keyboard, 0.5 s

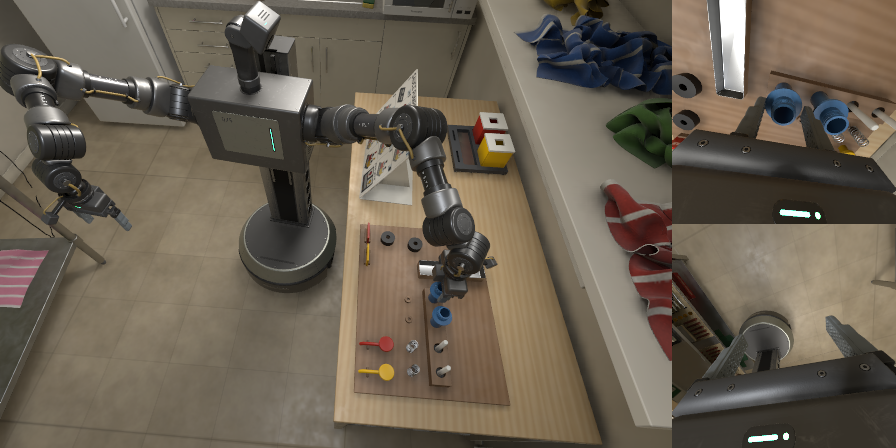R -637 796 515, 0 100 0, -98 0 20, 110. L 304 836 339, 0 100 0, -7 0 -100, 50. Base. Camera 949, 2 84 55, 100 -2 0

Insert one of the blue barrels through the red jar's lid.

L> w1 x30
